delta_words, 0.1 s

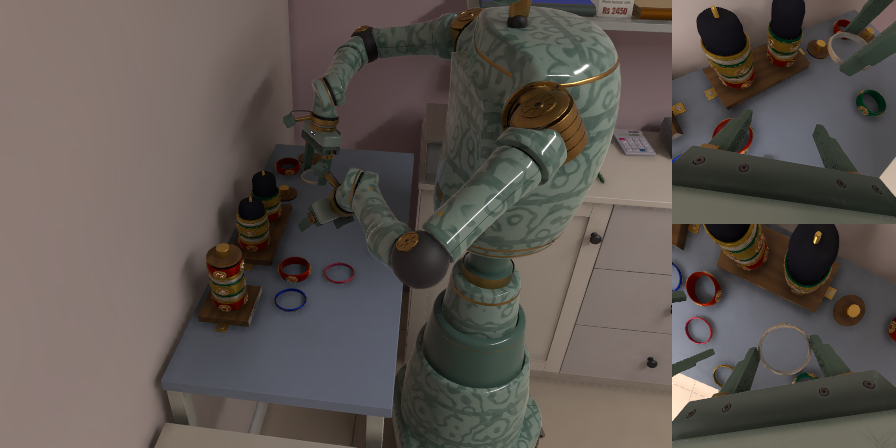R -55 752 1264, -18 98 -10, -49 0 87, 71. L -38 787 1115, -41 73 55, 81 1 59, 85. Base. Camera 896, 0 58 81, 100 0 0

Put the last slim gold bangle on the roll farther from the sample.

R left 37 up 26 near 1 ccw 3 close 10 L right 48 down 13 away 8 tipaway 2 cw 5 tipleft 1 B500500500
